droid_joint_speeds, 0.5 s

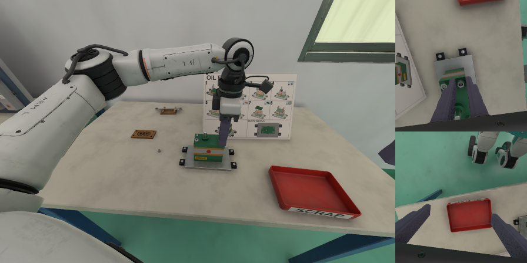R joints 145 47 -116 96 -52 103 -135, 400 -259 273, 0 1 -100, 0 100 1, 128. L joints 105 23 -92 83 -77 96 -13, 497 93 124, 0 0 -100, -96 -29 0, 21. Torso joints 299. Base. Head 24 38. Camera 149 35 430, 72 32 -62, 40 -92 0

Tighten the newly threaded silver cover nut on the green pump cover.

[0.00, 0.00, 0.00, 0.00, 0.00, 0.00, 0.00, 0.00, 0.11, -0.01, -0.15, -0.01, 0.12, -0.09, 2.15, 0.84, -0.001, 0.000, 0.000, 0.000, 0.00, 0.00]
